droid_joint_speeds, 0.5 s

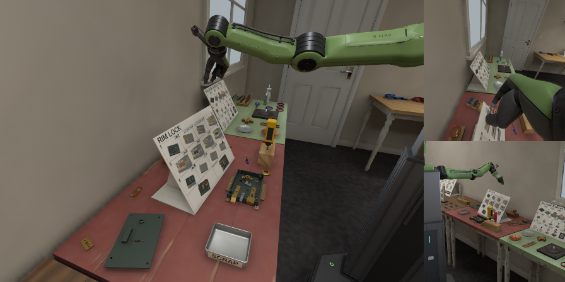R joints 44 74 36 -103 121, 210 -835 404, 2 -43 -90, -100 -6 0, 15, tips 16 25 125, 15 66 126, 6 44 68, -10 41 60. Torso joints 790. Base. Camera 861 -313 550, -71 -54 -45, -62 78 3

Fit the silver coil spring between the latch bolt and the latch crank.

[-0.43, -0.25, 0.17, -0.15, 0.28, 1.00, 0.000, 0.000, 0.000, 0.000, 0.000, 0.000, 0.000, 0.000, 0.000, 0.000, 0.000, 0.000, 0.000, 0.000, 0.000, -0.002]
